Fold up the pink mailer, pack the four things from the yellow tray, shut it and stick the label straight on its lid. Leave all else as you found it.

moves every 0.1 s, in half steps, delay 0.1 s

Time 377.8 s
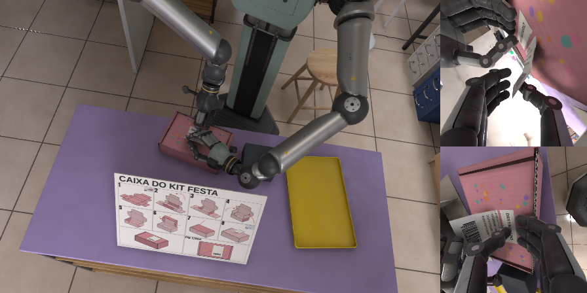C562 R509747396485591462531541586009t500486645i523512647m500512647r477512647e461637437 L503736376421518559475578442010t500515645i523487647m500487647r477487646e616679382

L500500500496500501500
hold
L500500502
Rm500506502 Lt500499500i500502500m500502500r500501500
L500500502m500501500
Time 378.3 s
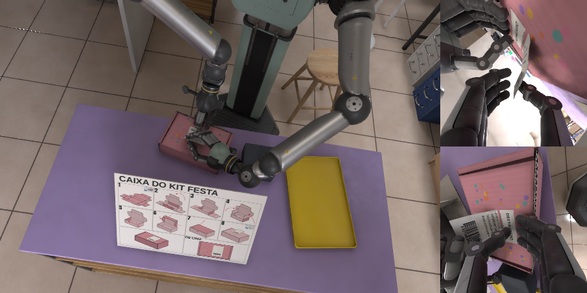C562 R509747396485591462531541586009t500486645i523512647m500512647r477512647e461637437 L503736375421520558475576440010t500515645i523487647m500487647r477487646e616679382

L502502502t500495498i500503499m500503499r500502499
Rm500505503r500505503 L502504502t500498500i500503500m500503500r500502500
L500504502t500496500i500505500m500505500r500504500
L498504500t500497501i500505500
Lt500496501i500505500m500505500r500504500
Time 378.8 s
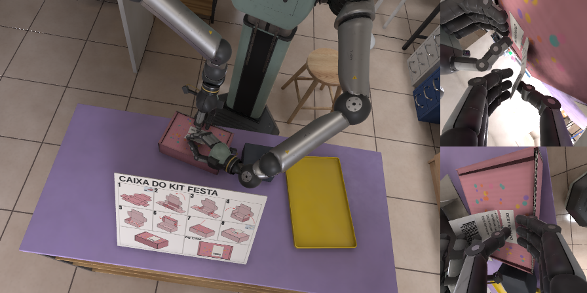C562 R509747396486591462531541586008t500486645i523512646m500512647r477512647e461637437 L503737376421519558475576440004t500512644i523491647m500490647r477489646e616679382

Rr500506502 L500502498t500496500m500504500r500504500
Lt500498500i500501500m500501500r500502500
Rm500506502 L500498500t500496498i500502499m500502499
L498492500t500493496i500504498m500504498r500502499
Ri500506503 L497488496t500490495i500505498m500506497r500503498
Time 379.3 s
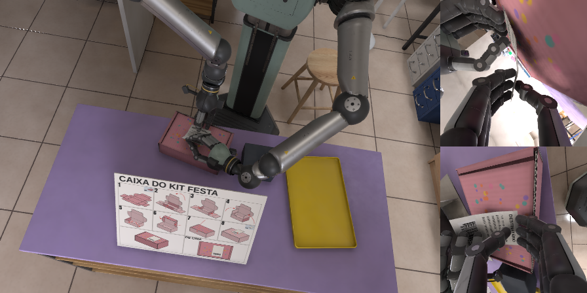C562 R509747396486591462531541586008t500486645i523512646m500512647r477512647e461637437 L503737375421519558475576440000t500509645i523495647m500493647r477494646e615680382

L499488496i500504498m500507497
Rr500507502 L499488496t500494497i500502499
L497486496t500495498i500501500
Lr500500501
Rm500506502
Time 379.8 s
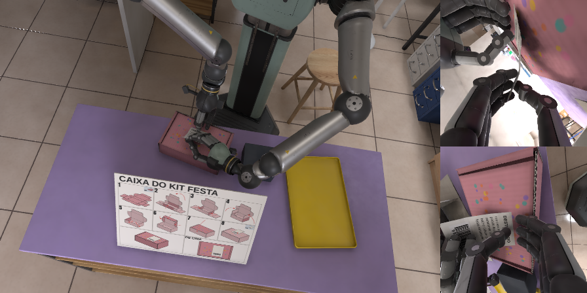C562 R509747396485591462531541586008t500486645i523512647m500512647r477512647e461637437 L503734374421519558475576440000t500507644i523497646m500492647r477496645e616678381

hold
Lt500494498i500502499
Lr500501499
R498500500 Lm500508497
R498488502 Lt500493497i500502499
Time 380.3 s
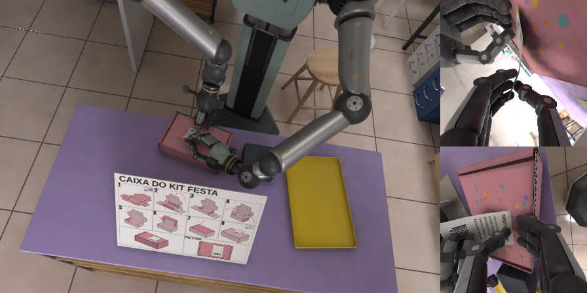C562 R509747396485591462532541586008t500486645i523512647m500512647r477512647e461637436 L503734374421519558475576440000t500507644i523497646m500493647r477496645e616678381

R501476506 L500498502
R504468509500504498500i500500499m500498499r500499499 Lm500509496
R502472508507516493500i500496498m500496498r500495498
R499482506514530487500i500495498m500495498r500495498e495490505
R496490503518538486500r500496499e494496503 L499498504500502500500r500501500
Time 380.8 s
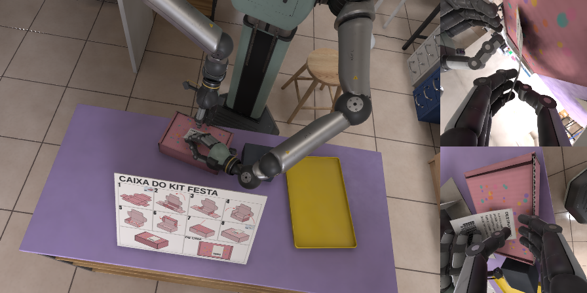C562 R509741397486592465537538585011t500486645i523516648m500515648r477516648e460633438 L503734374421519558475576440000t500507644i523498646m500493647r477497645e616678381

R496492501517540484500i500498499e494502503 L500500508502504500500t500492496i500503499
R496496501517538484500 L500504512502506500500m500510496
R494498501517538484500 L499508516502506500500
R494502499518538486500 L499510516500506500500
R493504497518538486500 L501512516500504500500
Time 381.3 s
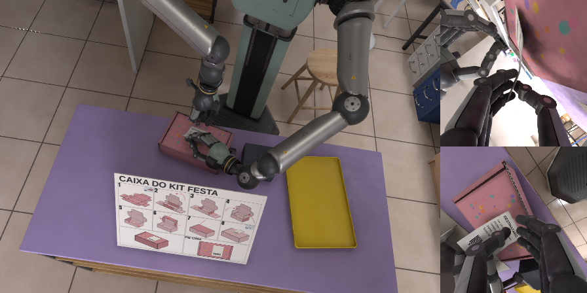C562 R508740398491599486572516568009t500486645i523512647m500512646r477512646e458635439 L503735376424519562472577442000t500506644i523498646m500493647r477498645e614678381

R493504495517538484500 L503512514
R493506497515536485500 L505512513
R496502499509520492500
hold
hold
